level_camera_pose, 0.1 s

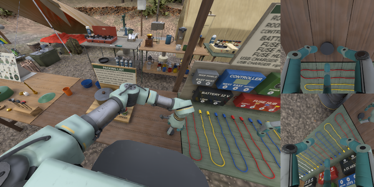R 463 326 109, 0 100 0, -13 0 99, 77, tips 0 -47 147, 41 24 146, -40 23 146. L 214 614 277, 0 100 0, -30 0 96, 62, tips 0 39 146, 34 -19 147, -33 -20 147. Base. Head 13 45. Camera 672, 0 71 70, 100 0 0
R616582277500600500487500599077t500500500i500500500m500500500 L554654319500600500470500596062t500500500i500500500m500500500 B500500500 E500500

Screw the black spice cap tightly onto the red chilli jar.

R616582277500600500487500599078i501500500 L553660319500600500470500595062i500499500 E499500
